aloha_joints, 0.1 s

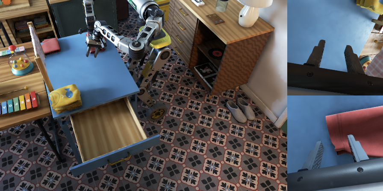R joints 76 32 -93 108 -105 84 79, 385 -91 842, 0 -1 -100, -4 -100 1, 52. L joints 84 45 -83 117 64 -85 -20, 470 148 961, 42 -2 -91, 91 -3 42, 42. Torso joints 398. Base. Camera 680 1362 1949, -28 -59 -76, -90 43 0
[1.465, 0.784, -1.452, 2.043, 1.116, -1.490, -0.350, 0.39, 1.329, 0.560, -1.629, 1.890, -1.825, 1.468, 1.386, 0.48, 0.398, 0.000, 0.000, 0.000]

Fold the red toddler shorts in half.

[1.464, 0.784, -1.452, 2.043, 1.116, -1.490, -0.350, 0.39, 1.312, 0.554, -1.645, 1.880, -1.847, 1.463, 1.388, 0.48, 0.398, 0.000, 0.000, 0.000]
